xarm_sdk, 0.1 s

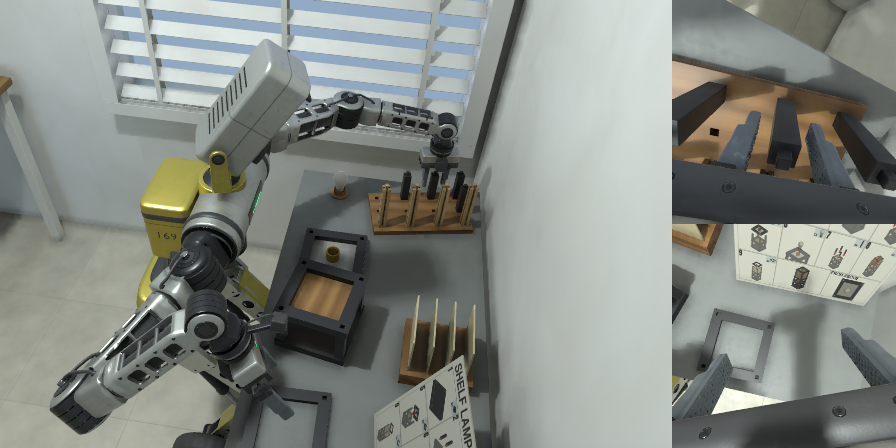R 249 -419 332, 50 0 -86, 43 -87 25, 110. L 539 481 81, -1 0 -100, 98 21 -1, 47. Base. Camera 381 -923 1245, -7 71 -70, 99 14 5
right.set_servo_cartesian([248.9, -419.4, 332.2, 163.8, -25.7, 33.8])
right.set_gripper_position(850)
left.set_servo_cartesian([539.1, 480.5, 81.2, -179.7, -0.2, 102.4])
left.set_gripper_position(360)
base.move(0.0, 0.0, 0.0)

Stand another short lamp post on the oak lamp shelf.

right.set_servo_cartesian([248.7, -419.5, 332.5, 163.8, -25.7, 33.8])
left.set_servo_cartesian([539.8, 479.9, 72.2, -179.9, -0.1, 102.4])
base.move(0.1, 0.1, 0.0)
